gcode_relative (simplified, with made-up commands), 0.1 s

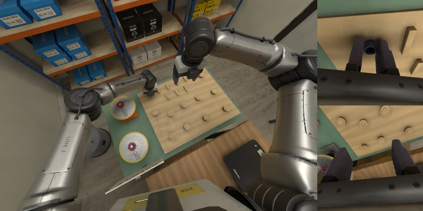R 460 -170 312, 0 0 -100, 3 -100 0, 69. L 570 -22 20, 0 0 -100, 0 -100 0, 24. Base. Camera 215 -11 688, 35 -7 -93, -19 -98 0

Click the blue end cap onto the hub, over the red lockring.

T2 G91 G1 X0.0 Y0.0 Z0.0 A0.0 B0.0 C0.0 S10.2
